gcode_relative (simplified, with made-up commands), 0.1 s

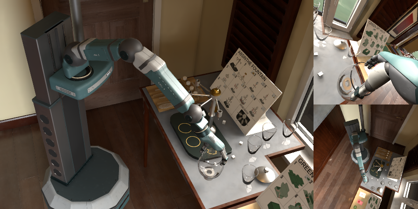R 789 -48 201, 0 0 -100, 100 -9 0, 85, tips 15 -8 124, 21 93 125, 4 93 125. Base. Camera 1007 -1072 1415, -32 66 -67, 88 47 4

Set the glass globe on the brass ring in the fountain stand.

G91 G1 X-18.9 Y9.2 Z9.7 A0.0 B-0.2 C0.3 S70.8
